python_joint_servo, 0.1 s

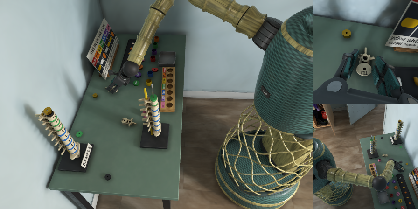R joints 116 52 32 100 -130 -50 105, 838 -512 34, 52 -37 -77, -58 -82 0, 49. Torso joints 568. Base. Camera 800 554 1063, -13 -63 -77, -96 28 -7
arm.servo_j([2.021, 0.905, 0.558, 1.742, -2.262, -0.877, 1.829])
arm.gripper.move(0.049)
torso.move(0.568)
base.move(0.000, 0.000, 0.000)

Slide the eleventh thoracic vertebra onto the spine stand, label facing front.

arm.gripper.move(0.028)
